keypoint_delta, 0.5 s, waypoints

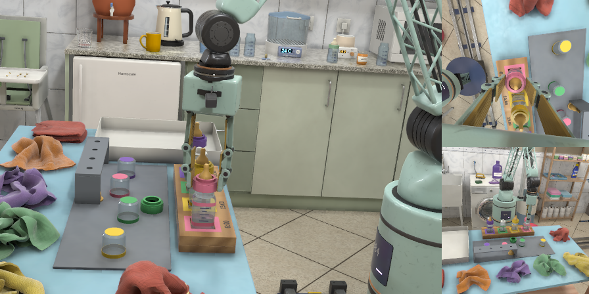R 6 523 1368, 0 100 -1, -99 0 17, 58. Base. Camera 683, 2 31 95, 100 -8 0

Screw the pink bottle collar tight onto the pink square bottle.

R500504500488500486512500514 B500500500
